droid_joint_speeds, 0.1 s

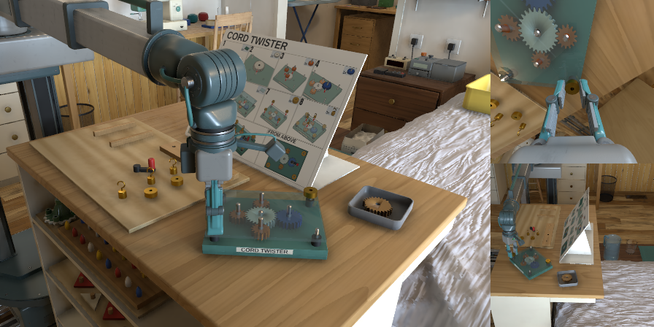R joints 1 85 215 215 0 -85 129, 936 -22 59, 0 0 -100, 77 -64 0, 25. Torso joints 675. Base. Camera 1342 -390 430, -61 66 -44, 73 69 2

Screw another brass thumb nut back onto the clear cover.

[0.00, 0.00, 0.000, 0.000, 0.00, 0.00, -2.09, 0.38, 0.000, 0.000, 0.000, 0.00]
